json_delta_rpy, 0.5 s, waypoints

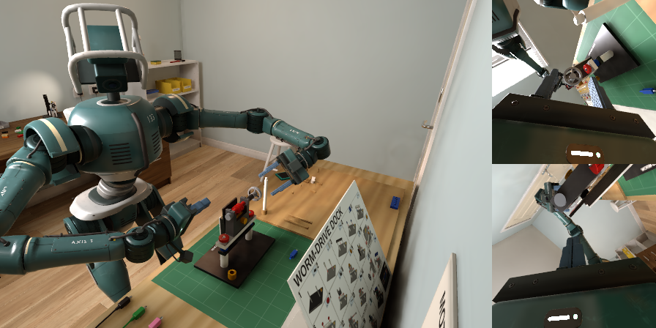R 426 -17 195, -2 100 0, -50 -1 -87, 0. L 483 213 179, -44 -77 -47, 70 2 -71, 58. Base. Camera 915 -507 637, -53 73 -42, 80 60 3

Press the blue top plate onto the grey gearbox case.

{"right": {"position": {"x": 0.0, "y": 0.2, "z": 0.0}, "grip": 0.05}, "left": {"position": {"x": 0.0, "y": 0.3, "z": -0.1}}, "base": {"forward": -15.3, "left": 74.6, "turn_left": -6.3}}
